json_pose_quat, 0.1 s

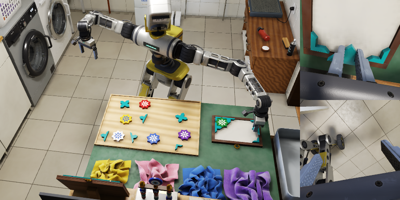R 280 -380 194, 0 0 -100, 0 -100 0, 110. L 138 720 51, 0 0 -100, -89 -45 0, 21. Base. Camera 1325 901 1413, -55 -42 -72, -58 81 -3
{"right": {"position": [0.280, -0.380, 0.194], "rotation": [0.000, -1.000, 0.001, 0.000], "gripper": 0.110}, "left": {"position": [0.138, 0.720, 0.051], "rotation": [0.002, -0.851, 0.525, -0.001], "gripper": 0.021}, "base": [0.000, 0.000, 0.000]}

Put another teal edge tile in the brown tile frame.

{"left": {"position": [0.141, 0.721, 0.051], "gripper": 0.000}}
